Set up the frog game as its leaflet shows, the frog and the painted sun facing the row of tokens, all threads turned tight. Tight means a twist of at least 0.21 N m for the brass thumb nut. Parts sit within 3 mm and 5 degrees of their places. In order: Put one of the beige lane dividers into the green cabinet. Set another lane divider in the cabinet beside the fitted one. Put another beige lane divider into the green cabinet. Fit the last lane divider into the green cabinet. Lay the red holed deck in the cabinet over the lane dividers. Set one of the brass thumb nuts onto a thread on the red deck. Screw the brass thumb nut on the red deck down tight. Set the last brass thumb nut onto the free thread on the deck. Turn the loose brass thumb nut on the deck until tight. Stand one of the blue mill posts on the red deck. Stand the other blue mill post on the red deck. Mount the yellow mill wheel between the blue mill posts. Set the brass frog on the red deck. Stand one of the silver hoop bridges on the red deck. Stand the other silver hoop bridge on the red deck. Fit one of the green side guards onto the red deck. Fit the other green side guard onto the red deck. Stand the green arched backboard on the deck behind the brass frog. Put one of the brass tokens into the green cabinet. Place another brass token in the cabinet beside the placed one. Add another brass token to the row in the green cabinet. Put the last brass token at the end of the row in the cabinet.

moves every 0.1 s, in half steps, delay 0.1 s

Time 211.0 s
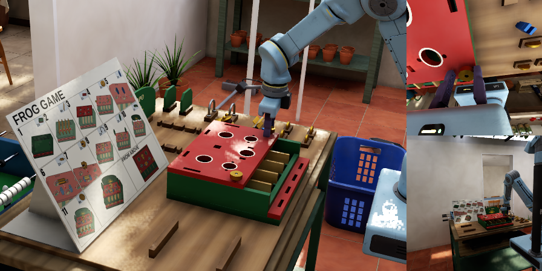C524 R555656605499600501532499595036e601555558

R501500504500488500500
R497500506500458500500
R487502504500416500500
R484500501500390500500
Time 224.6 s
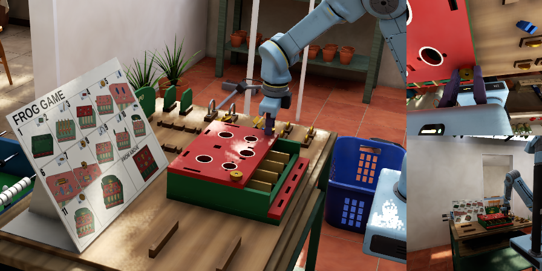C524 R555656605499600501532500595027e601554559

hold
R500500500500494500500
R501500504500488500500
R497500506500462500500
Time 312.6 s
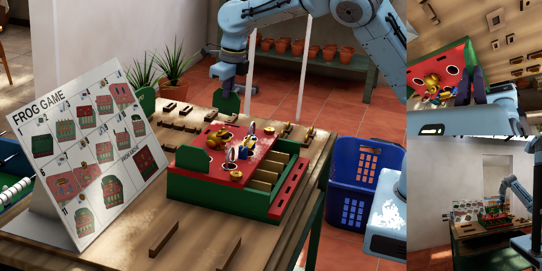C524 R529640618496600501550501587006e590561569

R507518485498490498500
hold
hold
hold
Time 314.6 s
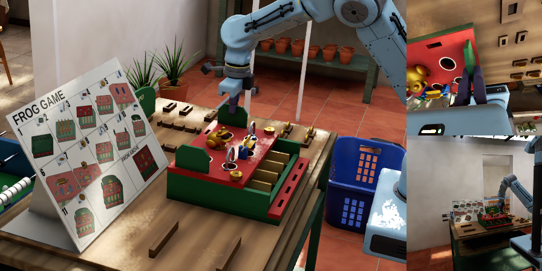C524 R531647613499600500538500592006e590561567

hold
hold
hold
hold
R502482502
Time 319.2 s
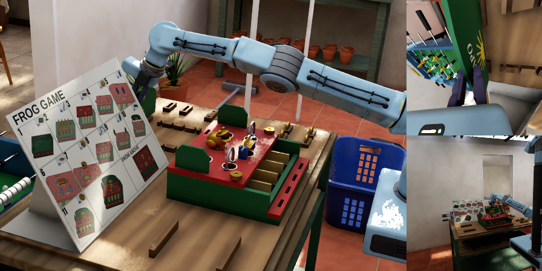C524 R467653641464592516585540465014e559613599

hold
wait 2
R496498501
R496494501
R496490501
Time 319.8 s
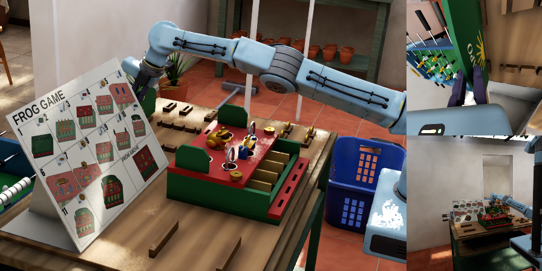C524 R467653641464592515585539465014e559613600

R496486499
R496490499
R500494498500500500490
R505496497498500498500
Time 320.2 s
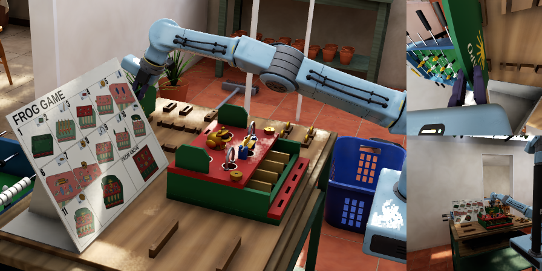C524 R467652641464592515585539465013e559613600

R509498493497500495500
R511500494497500493494
R511500494497500493495
R509498495497500495500
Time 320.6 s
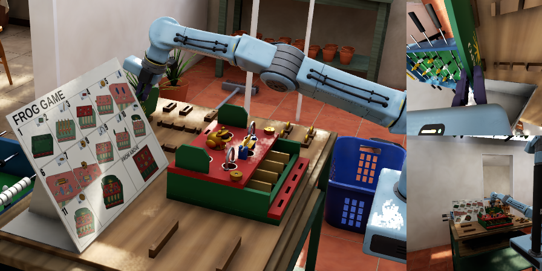C524 R470652640470595513587532464008e559613601

R507492495498500498500
R505478497
R507466495
R517454493500500500500
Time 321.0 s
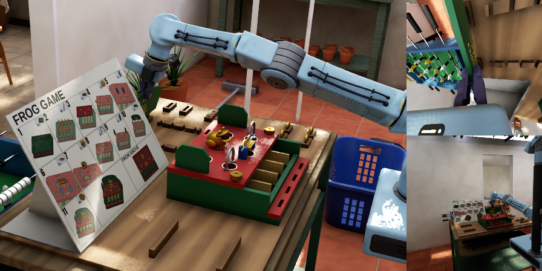C524 R472649639472595512588530463007e560611600

R528446488
R548444481498500498500
R565450474497500493500
R575454466497500491500
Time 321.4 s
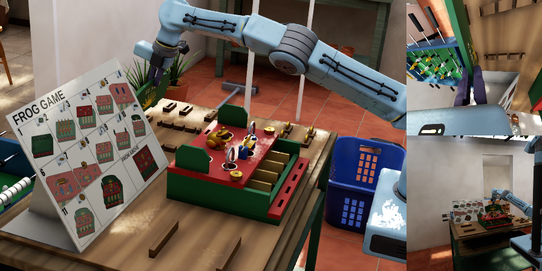C524 R480638636474596511589528463006e563598592

R580454456496500489500
R577452440494500487500
R564450421494500487500
R544452408496500487500
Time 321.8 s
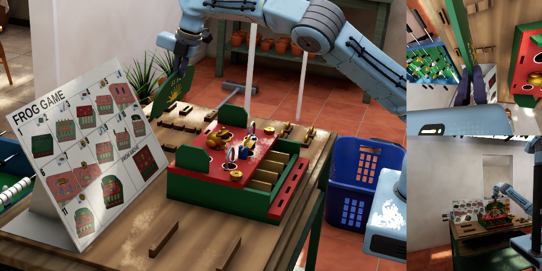C524 R495630627481598508590521462006e572580577

R532452402496500487500
R526450401496500487500
R523450398496500485500
R521464398496500487500
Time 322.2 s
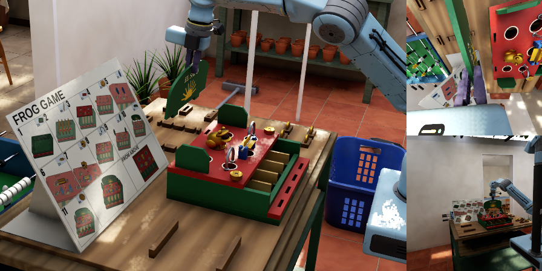C524 R504618604491599504592510462006e580571565

R521492400494500487500
R518526416496500489500
R510566453
R505580481498500498500
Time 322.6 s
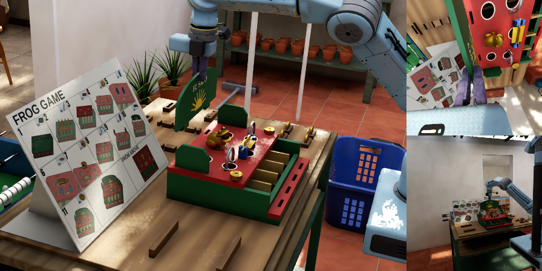C524 R508619585498600501592502462006e585568556

R500562498
R500536500
hold
R500502500
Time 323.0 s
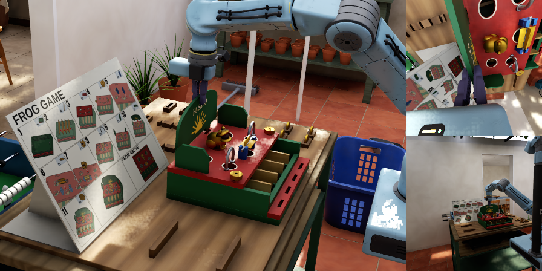C524 R509631584499600500592501462006e583571551

hold
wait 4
R500504500
R502510500500500498500
R500512500
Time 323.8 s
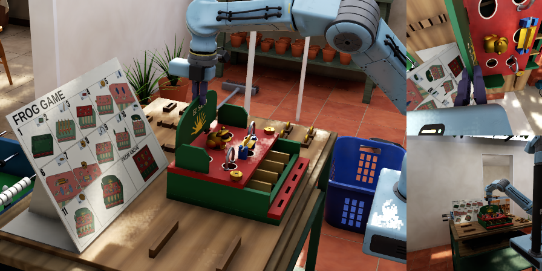C524 R509631584499600500592501462006e583571551

R500510500
R500512500
R500516500
R500512500
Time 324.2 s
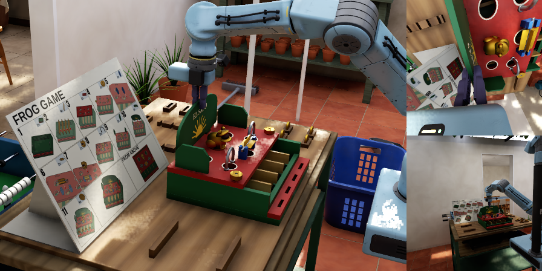C524 R509634584500600501592500462006e582572551

hold
hold
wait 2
R500502500500500500509
hold
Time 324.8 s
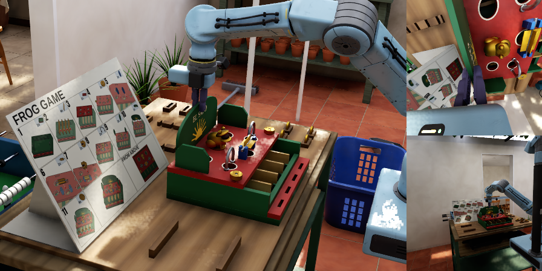C524 R509636584500600501592500462006e582573550

hold
hold
hold
hold
R502484498
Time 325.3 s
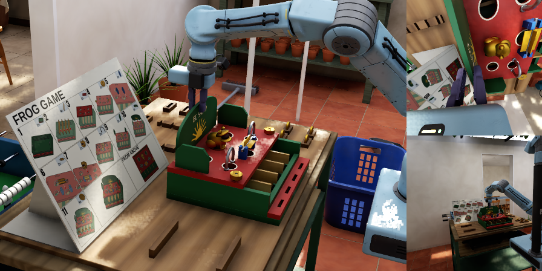C524 R509636584500600501592500462016e582573550

R504464499
R508446503500492500500
R512442512500482500503
R526460525500462500500
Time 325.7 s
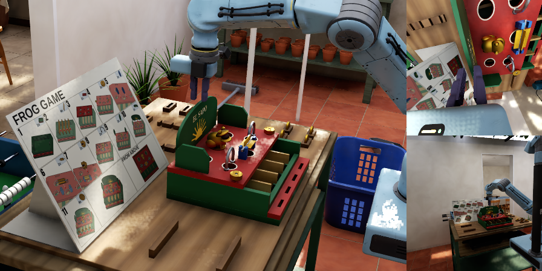C524 R510629584500600501593500464016e584570552

R541486537498444500500
R548506542498434500500
R548516542500434500500e531470523
R546520540500434500500
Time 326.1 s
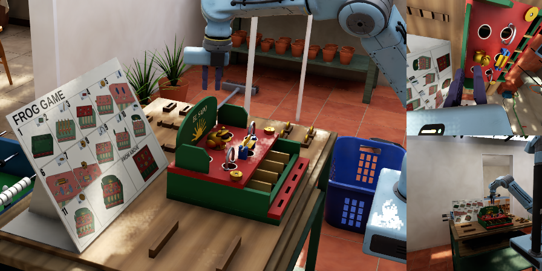C524 R519625593500600500600500507019e590564556

R548518542500434500500
R548520542500434500500
R548520542500432500500
R546522542500434500500
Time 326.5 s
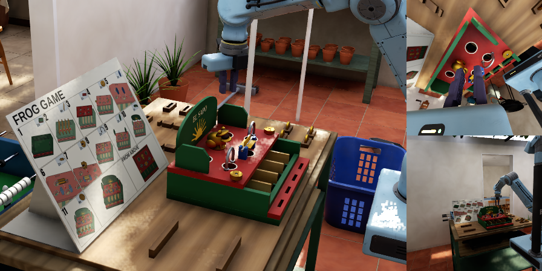C524 R529629602500600500584500554019e596558561

R544524540500434500500
R544524540500434500500
R542528539500432500500
R542530537500432500500
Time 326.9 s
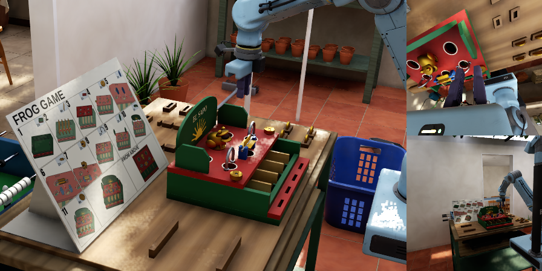C524 R537634610500600500554500584019e601554567

R542532537500432500500
R542534537500432500500
R542538537500432500500
R541538537500434500500
